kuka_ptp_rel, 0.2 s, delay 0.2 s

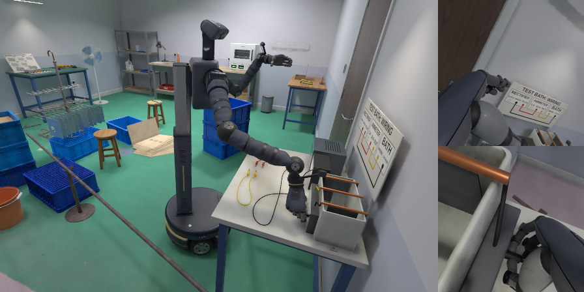R joints -4 62 5 59 45 -62 109, 376 -760 35, 46 9 -88, -50 -80 -34, 1, tips 15 35 105, 20 57 109, 7 45 63, -10 43 56, -22 42 51. L joints 53 24 -14 109 82 -64 54, 524 42 553, -16 -95 -26, -93 24 -27, 96, tips 15 12 123, 21 -106 124, 4 -106 125, -13 -107 122, -28 -104 102. Torso joints 773. Base. Camera -120 -1410 699, 16 88 -44, 99 -16 4

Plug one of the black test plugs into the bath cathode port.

R: PTP_REL {A1 -5.61, A2 1.58, A3 3.58, A4 3.81, A5 1.63, A6 -0.74, A7 1.45}
R: GRIP(8.9)
R: SET_thumb({thumb_x -0.6, thumb_y -4.3, thumb_z 1.3})
R: SET_index({index_x -0.5, index_y 3.4, index_z 0.1})
L: PTP_REL {A1 -0.07, A2 0.10, A3 0.11, A4 0.22, A5 0.05, A6 -0.02, A7 0.10}
SET_base({forward -0.2, left 0.0, turn_left -0.05})
